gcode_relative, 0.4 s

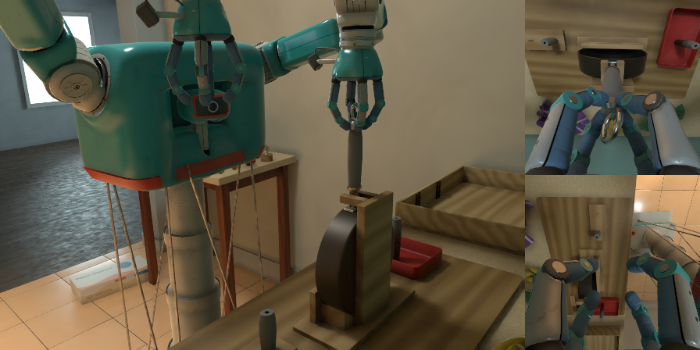R 371 -240 450, -1 0 -100, -67 75 0, 45, tips 0 -29 123, 29 0 123, 0 29 123, -29 0 123. L 477 8 380, 0 0 -100, -68 74 0, 15, tips 0 14 122, 15 0 122, 0 -15 122, -14 0 122. Base. Camera 836 -669 500, -63 73 -26, 77 64 -4

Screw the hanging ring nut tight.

T1 G91 G1 X0.0 Y0.0 Z0.0 A0.0 B0.0 C0.0 S44.6
T2 G91 G1 X-0.4 Y-0.8 Z-1.5 A-0.2 B-0.2 C5.4 S15.8
T2 M100 (thumb) 0.0 14.2 7.2
T2 M100 (index) 19.1 0.0 10.2
T2 M100 (middle) 0.0 -17.8 9.8
T2 M100 (ring) -18.1 0.0 10.1
